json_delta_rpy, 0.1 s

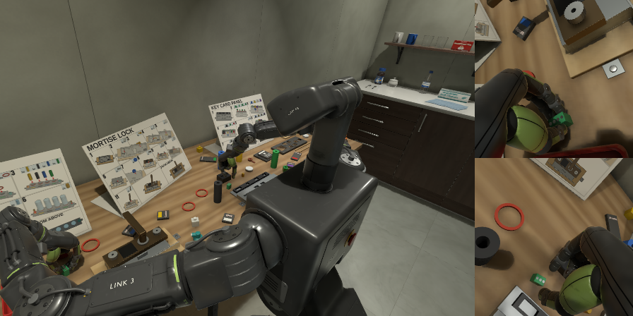R 497 -209 79, -21 -4 -98, 95 22 -21, 14, tips 15 26 125, 15 66 125, 6 43 74, -10 40 66, -21 39 59. L 504 436 26, -4 20 -98, -19 96 21, 9, tips 15 -35 124, 24 -58 125, 6 -59 125, -10 -40 60, -21 -40 54. Base. Camera -162 452 703, 59 -63 -50, -70 -71 7

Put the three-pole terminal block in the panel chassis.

{"left": {"grip": 0.00, "ring": {"ring_x": 0.1, "ring_y": -0.8, "ring_z": -1.4}, "little": {"little_x": -0.3, "little_y": -1.2, "little_z": -2.0}}}
